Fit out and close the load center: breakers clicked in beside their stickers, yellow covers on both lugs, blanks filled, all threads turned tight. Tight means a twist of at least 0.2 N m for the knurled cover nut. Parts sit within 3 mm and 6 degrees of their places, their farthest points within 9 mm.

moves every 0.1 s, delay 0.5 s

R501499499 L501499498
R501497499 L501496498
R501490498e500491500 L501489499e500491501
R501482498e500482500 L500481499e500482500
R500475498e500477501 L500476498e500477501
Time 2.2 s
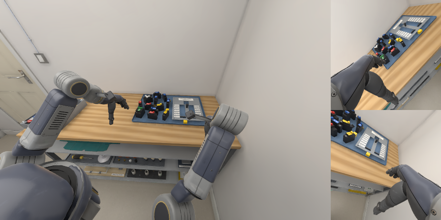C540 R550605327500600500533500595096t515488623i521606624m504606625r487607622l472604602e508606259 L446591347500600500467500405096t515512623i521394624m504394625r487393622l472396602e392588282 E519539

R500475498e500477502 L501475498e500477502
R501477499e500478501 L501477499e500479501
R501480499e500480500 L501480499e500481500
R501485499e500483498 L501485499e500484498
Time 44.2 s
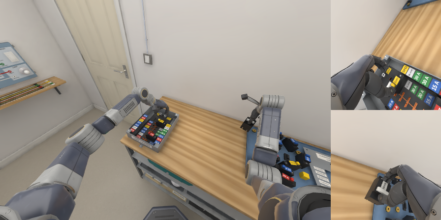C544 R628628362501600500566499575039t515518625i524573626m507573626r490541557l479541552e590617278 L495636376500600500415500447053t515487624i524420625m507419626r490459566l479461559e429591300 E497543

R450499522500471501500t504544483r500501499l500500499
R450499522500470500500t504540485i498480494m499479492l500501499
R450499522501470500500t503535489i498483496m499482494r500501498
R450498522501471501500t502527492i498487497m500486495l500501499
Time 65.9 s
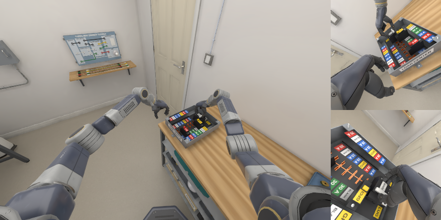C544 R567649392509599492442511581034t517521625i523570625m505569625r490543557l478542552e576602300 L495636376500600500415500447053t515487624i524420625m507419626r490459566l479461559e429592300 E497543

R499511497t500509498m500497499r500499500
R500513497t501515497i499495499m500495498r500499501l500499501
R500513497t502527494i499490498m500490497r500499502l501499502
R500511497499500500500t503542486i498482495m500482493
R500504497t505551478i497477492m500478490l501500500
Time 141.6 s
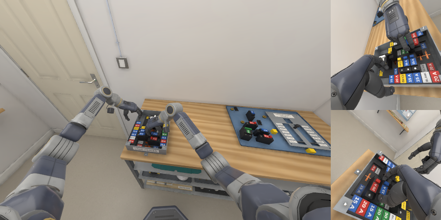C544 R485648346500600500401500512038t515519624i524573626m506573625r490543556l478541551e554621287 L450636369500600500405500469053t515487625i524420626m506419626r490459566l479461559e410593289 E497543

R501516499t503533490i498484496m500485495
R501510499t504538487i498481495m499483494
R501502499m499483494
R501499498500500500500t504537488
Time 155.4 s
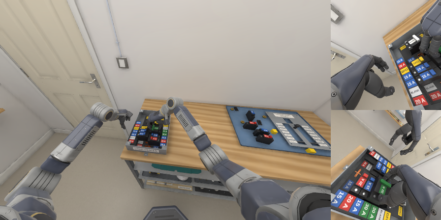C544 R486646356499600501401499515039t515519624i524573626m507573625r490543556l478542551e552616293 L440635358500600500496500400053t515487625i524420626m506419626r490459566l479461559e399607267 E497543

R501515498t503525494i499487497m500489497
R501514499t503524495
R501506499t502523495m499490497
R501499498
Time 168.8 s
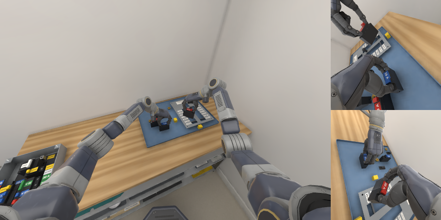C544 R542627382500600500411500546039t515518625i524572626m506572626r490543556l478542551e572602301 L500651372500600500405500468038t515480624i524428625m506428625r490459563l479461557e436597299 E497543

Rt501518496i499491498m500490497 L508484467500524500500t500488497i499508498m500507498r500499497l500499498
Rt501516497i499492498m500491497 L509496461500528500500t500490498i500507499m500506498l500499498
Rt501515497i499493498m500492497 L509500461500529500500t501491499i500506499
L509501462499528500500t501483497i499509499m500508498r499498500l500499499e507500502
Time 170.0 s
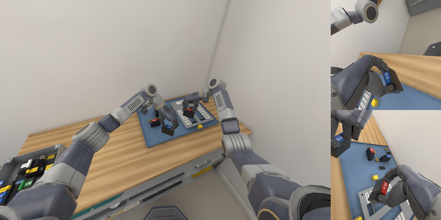C544 R542627382500600500411500546038t515518624i524572625m506572625r490543556l478542551e572602301 L507629344500600501409500542038t514481624i523428626m507428625r490458557l478458552e435591302 E497543

Rt501520496i499491498m499490497 Lt501488498i500506499m500506499
R499498498t501515497i499493499m499492498 L499499498t501490499i500505499m500505499
R498498498t501512498i499494499m500493498 Lt501487498i499507499m500506498
Rt501510498i499496499m500494498 Lt501480496i499510498m499509497r500501501l501500501
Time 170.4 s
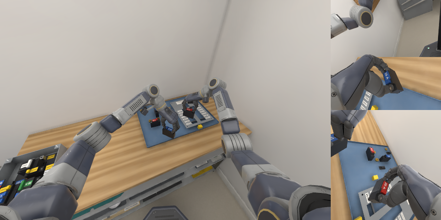C544 R542628382500600500411500546038t515519624i524572625m506572625r490543556l478542551e572602301 L508629342500600500411500546038t515481625i524428626m506428625r490457556l478458551e436590302 E497543

Rt501514498i499493499m500492498 Lt502474494i498512497m499512496
Rt501521496i499490498m500490497 Lt502473493i499513497r500501500l501500500
Rt502530492i499486497m499485495 Lm500512496r500499499
Rt503535490i499483496m499483494 Ll500500499 B500501502
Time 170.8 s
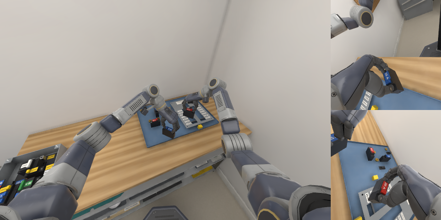C544 R542627382500600500411500546039t515518625i524572626m506572625r490543556l478542551e572602301 L508629342500600500411500546040t515483625i524428626m507428626r490457556l478458551e435591302 E497543

Rt503533490i498484496m499484494 Lt502474494 B499506509
Rt502530492i498486497m500485495 Lt502476494 B498512520
Rt502526494i498488497m500487496 Lt502477495i498512498m499511497 B497519532
Rt501521496i499490498m500489497 L494498498t502479496i498510498m499510497 B496525542
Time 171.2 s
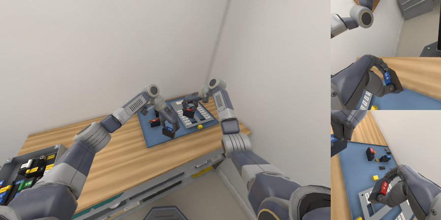C544 R542627382500600500411500545039t515518624i524572626m506572625r490543556l478542551e572602301 L507629342500600500411500545039t515482624i524429626m506428625r490458557l478458551e435591302 E497543

Rt501516497i500493499m500491498 Lt502481496i498509498m499509497 B495530550
Rt501513498i500495499m500493498 Lt502484497i499508498m499508498 B493535558
R500498497t501510498i500496499m500494498 Lt502485497m500507498 B492539565
Rt501509499i499496499m499495498 Lt501484497 B491542570
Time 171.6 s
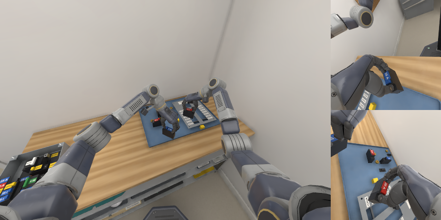C544 R541628382500600500411500546038t515519625i524572626m506572625r490543556l478542551e568602302 L507629342499600500411500545039t515482624i524429626m507428625r490457556l478458551e431591300 E497543

Rt501511498i499495499m499494498l501499501 Lt501479496i499511498m500510497 B491544574
Rt501518496i499492498m499491497r500500501 Lt502474494i499513497m499512496 B490546577
Rt502528493i499488497m500487495 Lt502473494i499514497m499513496 B490546579
Rt503537488i498483495m500482493 Lt502474494 B490546579
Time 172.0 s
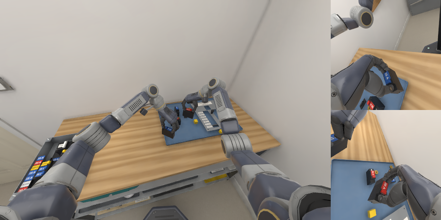C544 R541627381500600500411500545039t515518625i524572626m507572626r490543556l478542551e567603301 L507629342500600499411500545039t515482625i524428626m506428626r490457556l478458551e430591299 E497543

Rt503538487i498482495m500481493r500500499 Lt502475494i498513497m500512496 B491545577
Rl500500499 Lt502477495i498511497m500510496 B491544574
Rt503536488m499482493 Lt502480496i499510498m500509497 B491541569
Rt503532491i498485497m499484495r500501499l500501499 Lt501481496 B492537563
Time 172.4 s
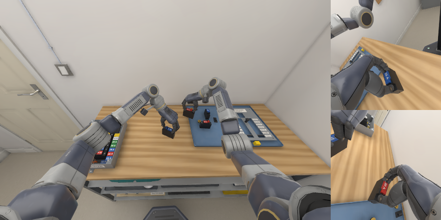C544 R542627381500600500411500545039t515518624i524572626m506572625r490543557l478541552e567603302 L507629342500600499411500545039t515482624i524428626m506428625r490457556l478458551e430591299 E497543

Rt502525494i498488498m499487496 Lt502479495 B494533555
Rt502519496i499491498m499490497 Lt502478495i498511497m499510497 B495528547
R502500499500500501500t501514498i499493499m499492498 B496522538
Rt501511498i500495499m499493498 Lt502477495i498512497 B497516528
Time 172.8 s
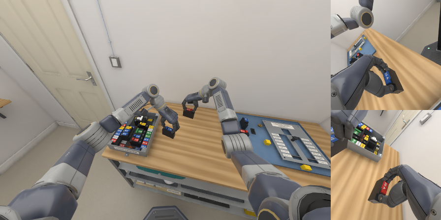C544 R542627381501600500411501545038t515519624i524572625m507572625r490543556l478541551e568603302 L508629342500600499411500545039t515482625i524428626m506428625r490457556l478458551e431591299 E497543

R503499499t501509498i500496499m500494498 Lt502473494i499513497m500512496 B499510517
Rt501513498i500495499 Lt502470492i499515496m500514495 B500504507
Rt501519496i499492498m500491497r500499501l501499501
Rt502530492i498487497m499486495 Lt502471492
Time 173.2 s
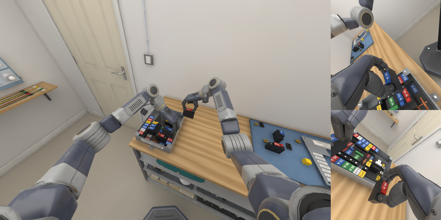C544 R542627381501600500411501545039t515518624i524572626m506572626r490543556l478542551e571603302 L508629342500600500411500545039t515482624i524428626m506428625r490457556l478458551e434591301 E497543

Rt504541486i497481495m499480492 Lt502472493i498514497m499513496
Lt503474493i498513497
Rt504539487i498481495r500501499 Lt502475494m500512496
Rt503536488i499482495m499482493l500501499 Lt502477495i499512498m500511497
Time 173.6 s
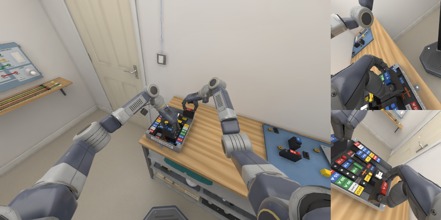C544 R542627382500600500411500545039t515517624i524572626m507572625r490543556l478542551e573602301 L508629342500600500411500545038t515482624i524429625m506428625r490457556l478458551e436591302 E497543

Rt502530492i499485497m499485495 Lt502478496i499511498m500510497
Rt502522495i499489498m500488496 Lt502479496
Rt501517497i499492499m500491498 Lt502482497i499510498m500509498
Rt501513498i499494499m500493498 L499501498t501484497i499508498m500508498
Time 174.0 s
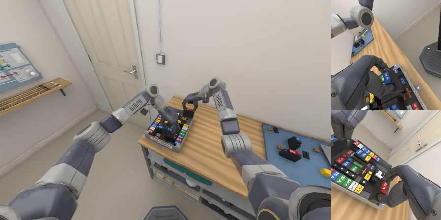C544 R542627381500600500411500545038t515519624i523572626m506572625r490542557l479541552e572602301 L507629342500600500411500545039t515482624i523428625m506428625r490457556l478458551e435591302 E497543

Rt501511498i499496499m500494498 L500510497t501486497i500507498m500507498
Rt501509499m500495498 L501520496t501488498m499506498
Rt501513498i500494499m500493498l500499501 L501529497t501486498m499507498
Rt501521496i499490498m499489497r500499501 L500532498500501500500t502479496i499510498m499509497l500500501
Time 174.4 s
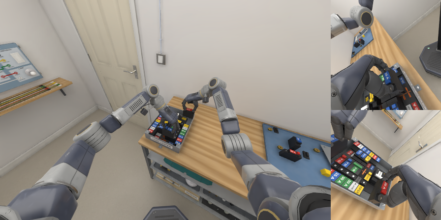C544 R542627381500600500411500545038t515518624i524572626m506572625r490543556l478542551e572602301 L507629342500600500411500545039t515482625i524428626m506428625r490457556l478458551e435591302 E497543

Rt502532491i499485497m499484495 L500527499t503469492i498515497m500514495r500501501
Rt503537488i498483495m499482493 L500519500500500499500t503466490i498516496m500515494
Rt503535489i498484496m499483494r499501500 L500514500t503467491r500500499l501500500
Rt503531491i498486496m499484494r499501499 L500512499t503471492i498515496m499514495r500499499
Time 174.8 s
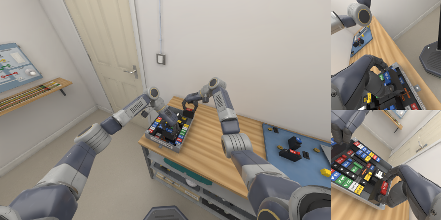C544 R542627381500600500411500545040t515517624i524572626m507572625r490543556l478542551e572602301 L508635342500600500411500545040t515483625i524428625m506428626r490457556l478458551e436595300 E497543

Rt502527493i498488497m500486495l500501499 L499512499t502474493i498513497m499512496
Rt502522495i499490498m500489496 L499512499t502478495i498511498m499510497
Rt501517497i499492499m500491497 L500513499t501482496i499509498m499508497e504500501
Rt501513498i500494499m500493498 L499515498t501484497i499508498m500507498
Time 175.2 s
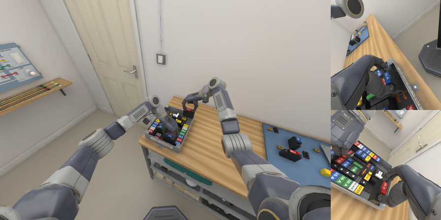C544 R542627381500600500411500545038t515519624i524571626m506571625r490542557l478541552e572602301 L508646342501600499411501546038t515482625i524429626m507428625r490458557l478458552e438598299 E497543

Rt500511498i500495499m500494498 L499515498t501483497
Rt500510498i500496499 L498513499t502475495i499512498m500511497
Rt501515498i499494499m500492498 L498506499t504462488i498518495m499517494r500501501
Rt501522495i499490498m499489496r500500501l501499501 L498499499t505450480i497525492m499523490
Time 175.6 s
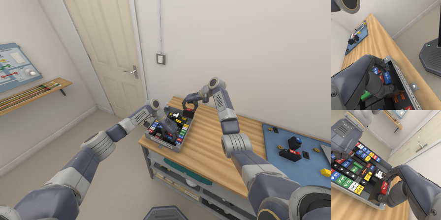C544 R542627382500600500411500545038t515518624i524572626m506572625r490543556l478542551e572602301 L508651342501600499411501546039t515482624i524429626m506429625r490457556l478458551e439599299 E497543

Rt503533491i498485497m499484495 L498498499t505452481i497524492m499522491
Rt503537488i498483495m499482493 Lt504456484i497523493m499521492r500499499
Rt503535489r500500499 L499497498t503462487i497519494m499518493
Rt503532491i498485496m500484494l500501499 Lt502470492i498515496m499514495l500500499
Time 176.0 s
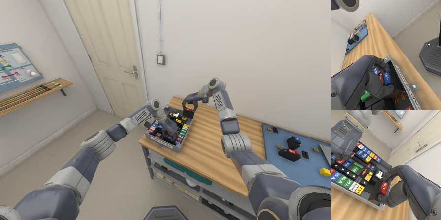C544 R542627382500600500411500545040t515517624i524572626m506572625r490543556l478542551e572602302 L509651343500600500411500546039t515483624i524429625m507429625r490457556l478458551e439599300 E497543

R498499498t502527493i499487497m500486495 L499498499t501480496i499510498m499509497
R490499498t502524495i499489498m500488496 Lt501493499i500504499m500503499l500499500
R480500497t501519496i499492498m499490497 Lt500501500i500499500m500499500l500500501
R469500497t501515498i499494499m499492498 L499498499500500500500t500502500i500498500m500498500r500500501
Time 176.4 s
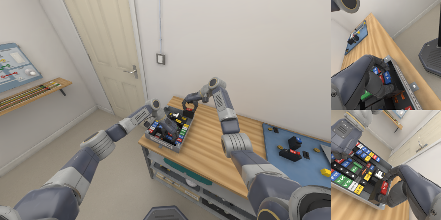C544 R542627382500600500411500545038t515519624i524572626m506572625r490543557l478541552e572602301 L508651342500600499411501546038t515481624i524429625m507429625r490457556l478458551e438599298 E497543

R459500496t501512498i499495499m499494498 Lt500503500i500497500m500497500
R455501496t501513498m500493498 L499499498t500503500i500496500m500497500
R454501496t502519496i499492498m500491497 L499498498t500506500i500492500m500493500r500501502l501502503
R455500496t502525494i499489498m500488496 L499489498t500503500i500494500r500503504l500501503
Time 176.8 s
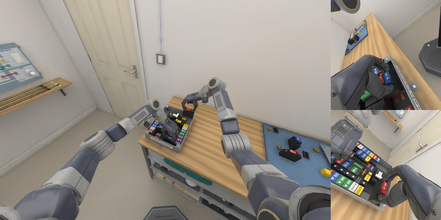C544 R539627381500600500411500545038t515518625i524572626m507572625r490543556l478542551e570603301 L508651342501600499411501546040t515483624i524428626m507428625r490457556l478458551e438599298 E497543

R459500496t502529492i499487497m500486495 L498478499500499500500t500501500i500497500m500496500r500501504l501502505
R469500496t503531491i499486496m500484494 L489468499501495500500r500503504l500501503
R479500497i498486497m499485495 L478464499501490501500t500499500r500502504l500500502e473492498
R490499498t502528492 L464475499500484501500t500499500l500500502e463500489
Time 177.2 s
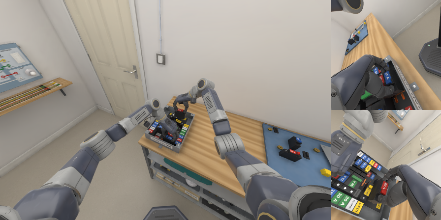C544 R522628380500600500411500545039t515518625i524572626m506572625r490543556l478542551e562604302 L508650342501600499411501546047t515486625i524424626m507424626r490457557l478458552e438599299 E497543

R497499498t502527493i498487497m499486495 L453490499500480500500r500500502e458510479
Rt502524494i499488497m500487495 L449498499500478499500r500500502e459514473
Rt501521495i499490498m500489496 L452500499500479500500r500499501l500500502e465512472
Rt501519496i499491498m500490497 L463500499499483500500r500499501
